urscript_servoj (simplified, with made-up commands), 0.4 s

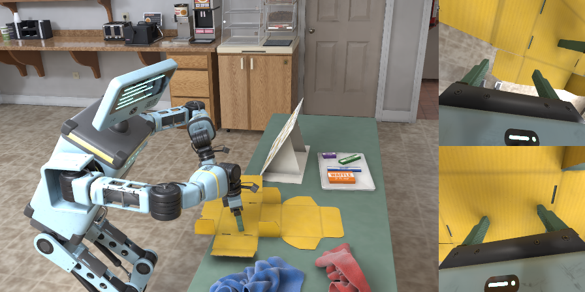R joints 122 15 -95 81 -98 79 -128, 588 -30 16, 15 4 -99, 27 -96 0, 99. L joints 121 54 -92 131 -109 70 -90, 465 160 51, 32 -25 -92, 13 -94 30, 91. Torso joints 308. Base. Camera 837 -1436 952, -20 89 -40, 98 19 -5
right: servoj([2.1253, 0.2559, -1.6526, 1.4203, -1.7103, 1.3815, -2.2329])
right: rq_move(25)
left: servoj([2.1189, 0.9416, -1.6057, 2.2789, -1.8989, 1.2173, -1.5698])
left: rq_move(45)
set_torso([0.308])
set_base([0.000, 0.000, 0.0000])

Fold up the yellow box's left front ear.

right: servoj([2.1143, 0.2474, -1.6621, 1.4144, -1.7157, 1.3751, -2.2266])
right: rq_move(23)
left: servoj([2.0451, 0.9943, -1.6242, 2.1209, -1.6452, 1.0267, -1.8054])
left: rq_move(59)
set_torso([0.307])
set_base([0.000, 0.000, -0.0006])
